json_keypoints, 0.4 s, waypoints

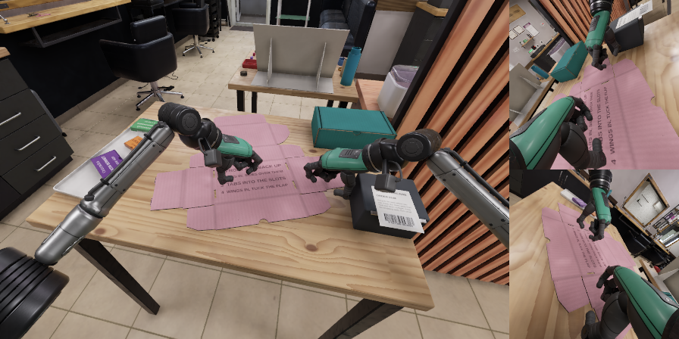R 508 -226 17, 6 6 -100, 67 74 9, 29, tips 16 17 107, 16 77 108, 6 44 74, -10 40 66, -21 39 60. L 555 -20 26, 0 -1 -100, -41 91 -1, 21, tips 16 -22 106, 17 -72 107, 6 -44 74, -10 -40 66, -22 -39 60. Base. Head -6 34. Camera 165 -9 433, 71 -9 -70, -10 -99 2
{"right": {"points": [500.8, -233.3, 136.9, 491.8, -243.7, 15.2, 524.2, -207.7, 19.4], "thumb": [16.2, 17.0, 106.5], "index": [16.3, 77.4, 107.7], "middle": [6.2, 43.7, 74.4], "ring": [-10.0, 40.0, 66.4], "little": [-21.4, 39.3, 59.5]}, "left": {"points": [554.0, -18.8, 145.7, 546.1, -1.7, 25.4, 563.0, -39.1, 25.9], "thumb": [16.4, -21.7, 106.2], "index": [16.8, -71.9, 107.3], "middle": [6.4, -43.6, 74.4], "ring": [-9.9, -40.0, 66.0], "little": [-21.6, -38.7, 59.8]}, "base": [0.0, 0.0, 0.000], "head": [-0.106, 0.593]}

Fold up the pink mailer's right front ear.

{"right": {"points": [501.1, -232.5, 128.6, 492.2, -242.7, 6.9, 524.3, -207.0, 11.1], "thumb": [15.7, 16.7, 107.2], "index": [15.8, 76.9, 108.2], "middle": [6.0, 43.7, 74.2], "ring": [-10.0, 40.0, 66.0], "little": [-21.1, 39.3, 59.5]}, "left": {"points": [554.7, -16.2, 119.3, 546.7, 1.2, -1.0, 563.7, -36.6, -0.4], "thumb": [16.1, -20.9, 106.3], "index": [16.8, -72.0, 107.3], "middle": [6.5, -43.7, 74.8], "ring": [-10.0, -40.1, 66.4], "little": [-21.3, -38.6, 59.7]}, "base": [-0.2, -0.1, 0.000], "head": [-0.099, 0.594]}
